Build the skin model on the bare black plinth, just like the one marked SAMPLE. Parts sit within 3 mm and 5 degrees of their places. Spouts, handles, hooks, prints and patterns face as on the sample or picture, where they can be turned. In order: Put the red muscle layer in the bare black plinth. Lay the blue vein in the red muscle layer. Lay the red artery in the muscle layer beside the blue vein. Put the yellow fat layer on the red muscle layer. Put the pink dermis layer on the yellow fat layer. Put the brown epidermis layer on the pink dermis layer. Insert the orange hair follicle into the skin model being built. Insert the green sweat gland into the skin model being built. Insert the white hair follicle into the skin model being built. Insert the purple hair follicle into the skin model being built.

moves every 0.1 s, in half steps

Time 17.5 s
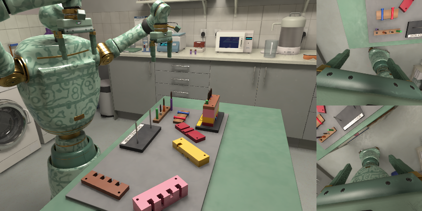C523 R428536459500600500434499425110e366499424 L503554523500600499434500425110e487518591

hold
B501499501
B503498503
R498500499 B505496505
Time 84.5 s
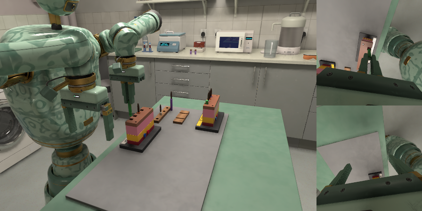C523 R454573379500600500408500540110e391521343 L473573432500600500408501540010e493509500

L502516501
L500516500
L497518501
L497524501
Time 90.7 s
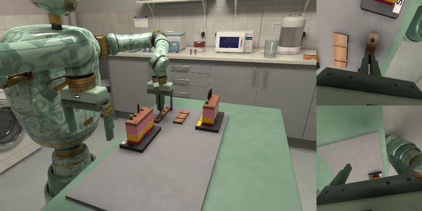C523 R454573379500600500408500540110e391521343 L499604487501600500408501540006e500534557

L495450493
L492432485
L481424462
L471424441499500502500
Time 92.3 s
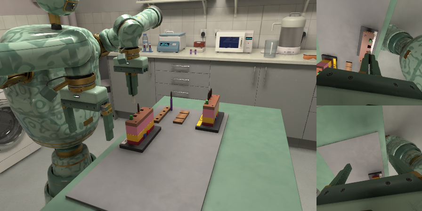C523 R454573379500600500408500540110e391521343 L476570439500600500408500540006e494505508

L498560499
L499538502
L499516502
hold
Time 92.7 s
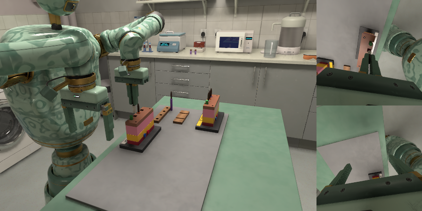C523 R454573379500600500408500540110e391521343 L476577439500600500408500540006e496511506

hold
L501506503
L501514503
L501516503
L502516501
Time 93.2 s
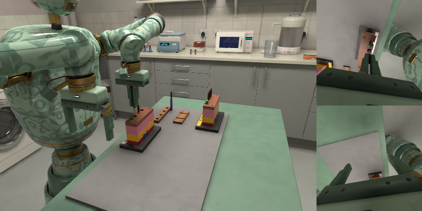C523 R454573379500600500408500540110e391521343 L476579439500600500408500540006e497512506

L500518500
L497520501
L497524501
L499526502
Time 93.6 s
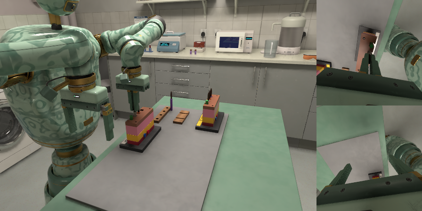C523 R454573379500600500408500540110e391521343 L476584439500600500408500540006e497515506

L499520502
L500512500
L500506500
L499502502501500498500
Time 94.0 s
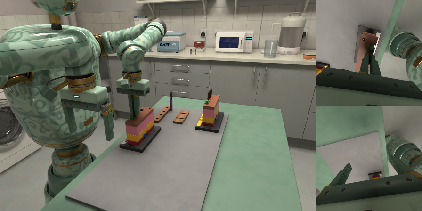C523 R454573379500600500408500540110e391521343 L476587439500600500408500540006e498517505

hold
hold
L500500500500500500516
hold
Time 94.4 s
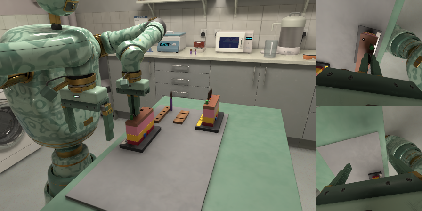C523 R454573379500600500408500540110e391521343 L476587439501600500408501540022e498517505

hold
hold
L497496501
L497486501
